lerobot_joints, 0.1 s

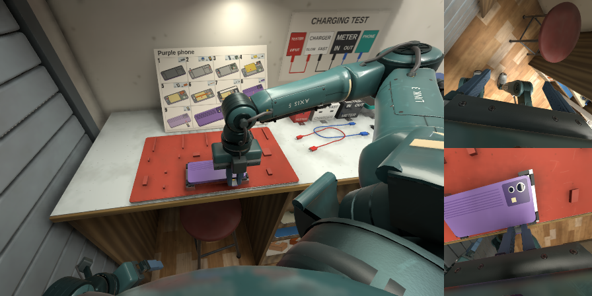R joints 114 69 -121 134 -90 78 -89, 324 -260 898, -1 0 -100, -47 -88 0, 15. L joints 6 24 -41 114 -147 80 -130, 325 54 689, 10 -38 -92, 4 -92 38, 110. Torso joints 353. Base. Head -37 42. Camera 96 -50 1288, 60 -45 -67, -60 -80 0
{"right_j1.pos": 113.8, "right_j2.pos": 68.6, "right_j3.pos": -121.5, "right_j4.pos": 133.5, "right_j5.pos": -89.8, "right_j6.pos": 77.7, "right_j7.pos": -89.1, "right_grip.pos": 13, "left_j1.pos": 5.8, "left_j2.pos": 24.3, "left_j3.pos": -41.4, "left_j4.pos": 113.5, "left_j5.pos": -146.9, "left_j6.pos": 80.3, "left_j7.pos": -129.7, "left_grip.pos": 100, "t1.pos": 353.3, "forward.pos": 0.0, "left.pos": 0.0, "turn_left.pos": 0.0, "pan.pos": -36.6, "tilt.pos": 41.7}

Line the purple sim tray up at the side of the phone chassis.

{"right_j1.pos": 113.7, "right_j2.pos": 68.6, "right_j3.pos": -121.4, "right_j4.pos": 133.4, "right_j5.pos": -89.8, "right_j6.pos": 77.7, "right_j7.pos": -89.3, "right_grip.pos": 27, "left_j1.pos": 5.9, "left_j2.pos": 24.3, "left_j3.pos": -41.4, "left_j4.pos": 113.5, "left_j5.pos": -146.9, "left_j6.pos": 80.3, "left_j7.pos": -129.7, "left_grip.pos": 100, "t1.pos": 353.3, "forward.pos": 0.0, "left.pos": -0.1, "turn_left.pos": 0.0, "pan.pos": -36.6, "tilt.pos": 41.7}
